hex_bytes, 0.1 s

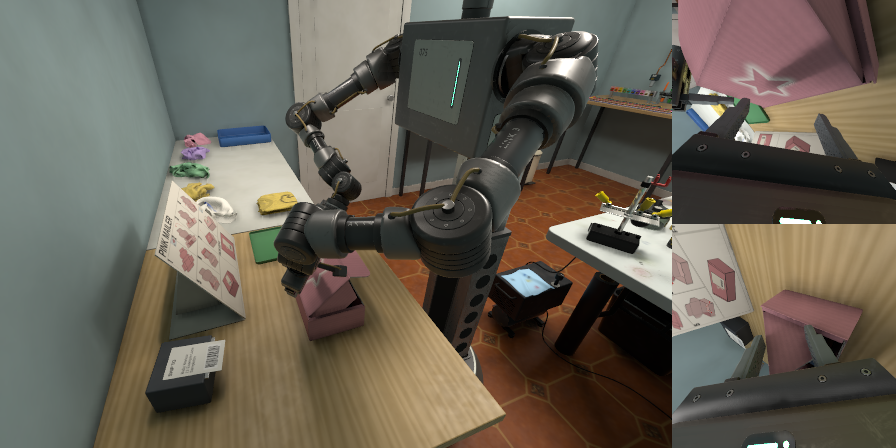R -65 550 756, -47 73 -50, 65 66 36, 56. L -86 520 592, -9 80 59, -43 50 -75, 91. Base. Camera 667, 0 53 85, 100 0 0

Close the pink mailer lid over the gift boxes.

8008008008008008007F37F18038D58257EB7EB013800800800
